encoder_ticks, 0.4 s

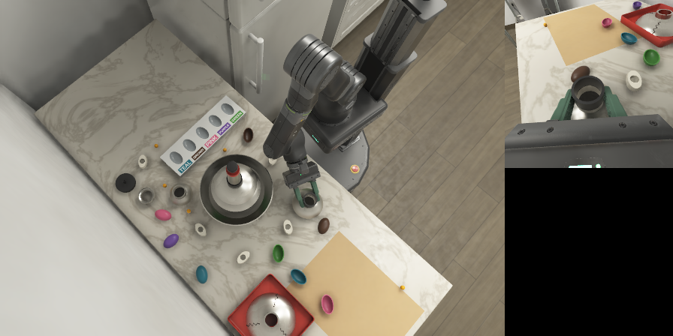R joints -10 39 118 98 50 27, 365 238 57, 20 81 -55, 97 -24 0, 47. Torso joints 412. Camera 672 336 1266, -17 -24 -96, -81 59 0
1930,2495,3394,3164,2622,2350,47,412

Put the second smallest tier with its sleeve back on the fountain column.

1927,2305,3371,3013,2598,2631,39,412
